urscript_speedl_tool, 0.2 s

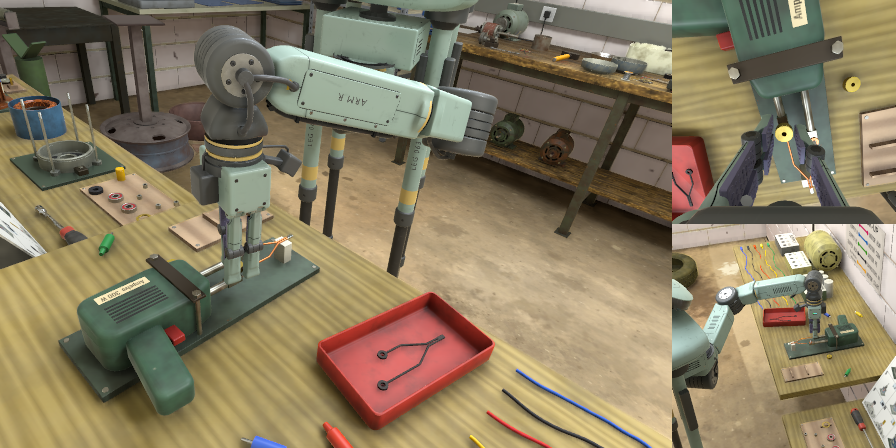R -93 366 471, 0 100 0, -58 0 81, 26. Camera 1336, 6 53 84, 99 -11 0

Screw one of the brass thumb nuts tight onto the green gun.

speedl(in_tool([0.003, 0.003, 0.001, 0.01, 0.00, -1.13]), a=5)
rq_move(199)
